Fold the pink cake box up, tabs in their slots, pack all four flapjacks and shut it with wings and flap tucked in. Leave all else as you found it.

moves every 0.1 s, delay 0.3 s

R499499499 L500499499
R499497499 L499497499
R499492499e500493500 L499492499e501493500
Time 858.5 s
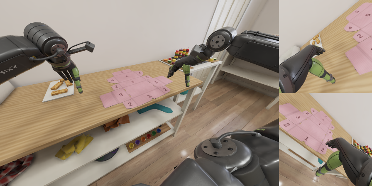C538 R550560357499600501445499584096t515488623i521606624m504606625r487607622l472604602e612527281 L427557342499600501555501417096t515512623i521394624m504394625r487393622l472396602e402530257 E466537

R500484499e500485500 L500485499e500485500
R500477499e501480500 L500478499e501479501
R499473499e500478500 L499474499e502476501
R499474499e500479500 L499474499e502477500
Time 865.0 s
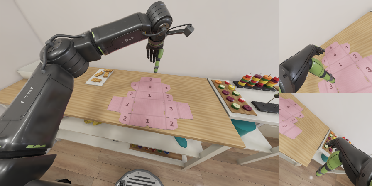C544 R623557292500600501514499599096t515488623i521606624m504606625r487607622l472604602e620524193 L521555361500600501486501401096t515512623i521394624m504394625r487393622l472396602e446528315 E508543

hold
L499499499
L501501498499500498500
L505504496497499496500
L508508494495498493500e501503501
L512510492493497490500e500504501
L515512489491496487500e499506502
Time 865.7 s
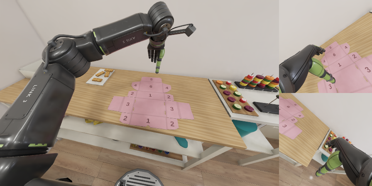C544 R623557291500600501514499599096t515488623i521606624m504606625r487607622l472604602e620524193 L523556361502600499486499401096t515512623i521394624m504394625r487393622l472396602e447529315 E508543

L518514487488495485500e500509503
L521515485485493483500e500511503
L523515482483491481500e501513504
L525514479480490480500e498514503
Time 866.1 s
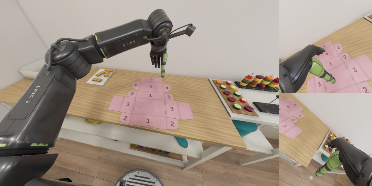C544 R623557291500600501514499599096t515488623i521606624m504606625r487607622l472604602e620524193 L531562356521597486491488401096t515512623i521394624m504394625r487393622l472396602e446531316 E508543

L527513477476488479500e499515503
L528511476472485478500e499516503
L528507476468483477500e498517503
L526504477465481478500e498519503
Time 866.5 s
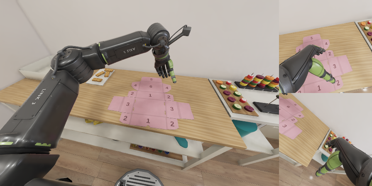C544 R623557291500600501514499599096t515488623i521606624m504606625r487607622l472604602e620524193 L543568347551579464498460408096t515512623i521394624m504394625r487393622l472396602e446537317 E508543

L525500479461479478500e498520503
L524495482456477479500e497522502
L521491487452476480500e499521502
L518488492449476481500e498520501
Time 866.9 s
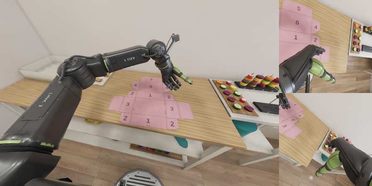C544 R623557291500600501514499599096t515488623i521606624m504606625r487607622l472604602e620524193 L557568337582533454499420440096t515512623i521394624m504394625r487393622l472396602e445545319 E508543

L515485498445475482500e497519501
L511481505442475482500e497520500
L506479511440476483500e495520499
L501475516438477482500e494513499
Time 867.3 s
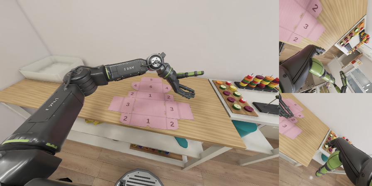C544 R623557291500600501514499599096t515488623i521606624m504606625r487607622l472604602e620524192 L567561335597476490478404520096t515512623i521394624m504394625r487393622l472396602e444553319 E508543

L495475521435478480500
L489474525435479479500
L484474526436481479500
L481476524438483478500
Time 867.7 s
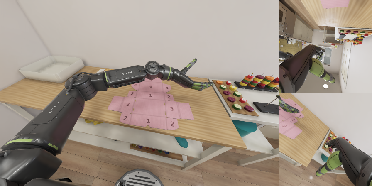C544 R623557291500600501514499599096t515488623i521606624m504606625r487607622l472604602e620524193 L567552344584468544446454570096t515512623i521394624m504394625r487393622l472396602e441560319 E508543

L479480521441484478500
L479487515443485479500e495497500
L481494507446487481500e495494500
L484499498448488483500e496493500
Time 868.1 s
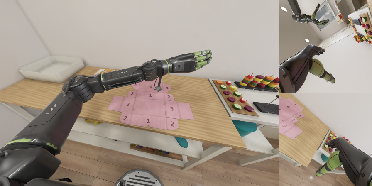C544 R623557291500600501514499599096t515488623i521606624m504606625r487607622l472604602e620524193 L559543356562506578427540555096t515512623i521394624m504394625r487393622l472396602e438561318 E508543

L488506488450489486500e501488501
Re500501500 L493514478453489490500e502485501
Re500499499 L496520469457489494500e505481501
L497524461461489498500e506477501
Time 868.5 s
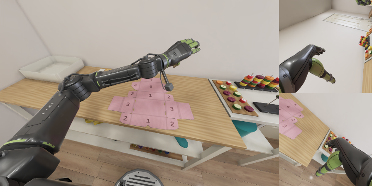C544 R624557291500600501514499599096t515488623i521606624m504606625r487607622l472604602e620524193 L553545355556551565438578492096t515512623i521394624m504394625r487393622l472396602e436557318 E508543

Re500501500 L495532457465489502500e509473500
L491532456470488506500e509470499
L486537458475487510500e512470497
L480532462480485512500e513467496
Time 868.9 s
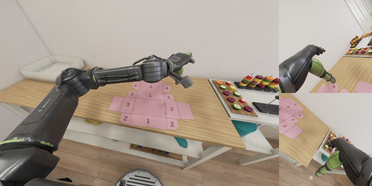C544 R624558291500600501514499599096t515488623i521606624m504606625r487607622l472604602e620524192 L551558339551579535447560440096t515512623i521394624m504394625r487393622l472396602e438550319 E508543

L474533468484484513500e512471495
L472528474489485513500e512472494
L470524480492485513500e512474493
L470518485495486512500e510478493
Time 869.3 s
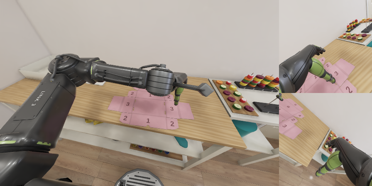C544 R623557291500600501514499599096t515488623i521606624m504606625r487607622l472604602e620524193 L542574322531594516456529415096t515512623i521394624m504394625r487393622l472396602e442536317 E508543

L471514488497487510500e508482494
L475511491499489509500e508485495
L480507494500492507500e507488495
L485505496500494505500e504492497
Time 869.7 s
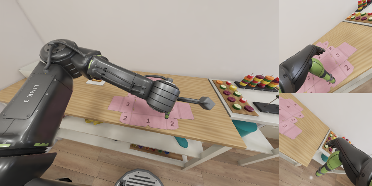C544 R623557291500600501514499599096t515488623i521606624m504606625r487607622l472604602e620524193 L529583315512598513472516405096t515512623i521394624m504394625r487393622l472396602e445527315 E508543

L490502498500496503500e503495498
hold
hold
hold
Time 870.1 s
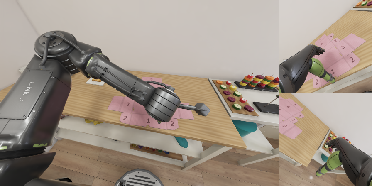C544 R623557291500600501514499599096t515488623i521606624m504606625r487607622l472604602e620524193 L522586314503599514481514403096t515512623i521394624m504394625r487393622l472396602e447523313 E508543

hold
hold
L498499499
L498498499
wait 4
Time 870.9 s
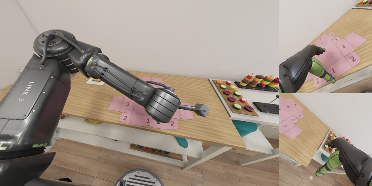C544 R623557291500600501514499599096t515488623i521606624m504606625r487607622l472604602e620524193 L522585314503599514481514403096t515512623i521394624m504394625r487393622l472396602e447523313 E508543

R499500500
R499502502500499501500
R500505504501498503500e507511505
R500508507501497504500e510517507
R500511509501496505500e511519510
R499514512500495505500e512522513
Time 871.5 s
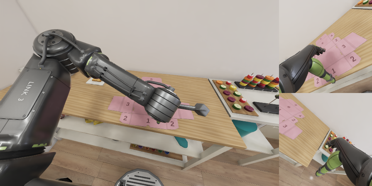C544 R624559292497600501513499599096t515488623i521606624m504606625r487607622l472604602e621526194 L522585314503599514481514403096t515512623i521394624m504394625r487393622l472396602e447523313 E508543

R497515515501494506500e513525517
R494518518501492507500e514530521
R490520522501491507500e513529525
R486522526500489506500e512530531
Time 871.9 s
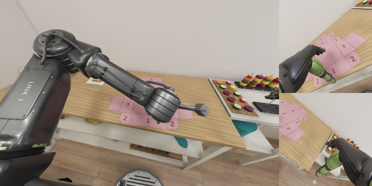C544 R623565298489599502506499600096t515488623i521606624m504606625r487607622l472604602e626535199 L522585314503599514481514403096t515512623i521394624m504394625r487393622l472396602e447523313 E508543

R481522529500488506500e511530536
R475522532500486506500
R469521534500484505500
R463520535500483503500e500525550
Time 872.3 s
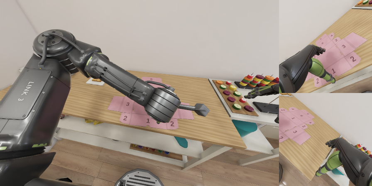C544 R617574308479598499490498599096t515488623i521606624m504606625r487607622l472604602e631549213 L522585314503599514481514403096t515512623i521394624m504394625r487393622l472396602e447523313 E508543

R458517536500482502500e496518551
R453514536500481501500e491514555
R448511534500480499500e487511555
R445508531501479497500e482507556
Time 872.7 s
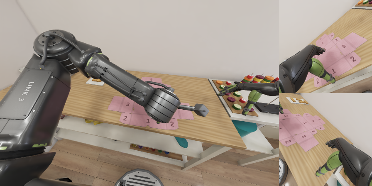C544 R602584324474596493465498594096t515488623i521606624m504606625r487607622l472604602e631560234 L522586314503599514481514403096t515512623i521394624m504394625r487393622l472396602e447523313 E508543

R444505528501479496500e478502555
R444503525501480495500e475496552
R445500521501481493500e472492549
R446498517502481492500e470489545
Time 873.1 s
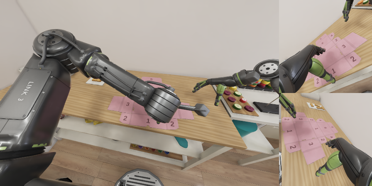C544 R580588338481597485438500578096t515488623i521606624m504606625r487607622l472604602e624563258 L522585313503599514481514403096t515512623i521394624m504394625r487393622l472396602e447523312 E508543

R449497514502482491500e469489539
R453497511503483491500e469486535
R457496508503485491500e470485530
R462495506502486491500e471487525
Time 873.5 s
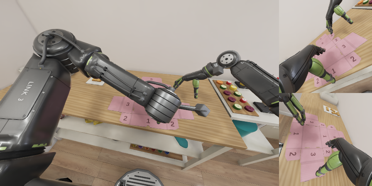C544 R558588346497599483419508558096t515488623i521606624m504606625r487607622l472604602e612558277 L522585313503599514481514403096t515512623i521394624m504394625r487393622l472396602e447523312 E508543

R467495504502488492500e473488520
R472496503503490493500e477489516
R478497501502492494500e481490512
R483495501502494495500e484490509
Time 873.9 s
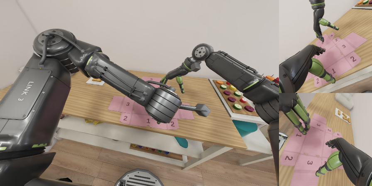C544 R542586349514598488410517540096t515488623i521606624m504606625r487607622l472604602e600552288 L522585313503599514481514403096t515512623i521394624m504394625r487393622l472396602e448523312 E508543

R488497500501496496500
R493498499501497498500
hold
hold
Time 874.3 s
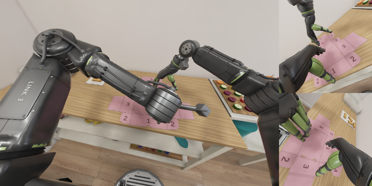C544 R535585350523597492408524531096t515488623i521606624m504606625r487607622l472604602e593547292 L522585313503599514481514403096t515512623i521394624m504394625r487393622l472396602e448522312 E508543

hold
hold
hold
R499498498
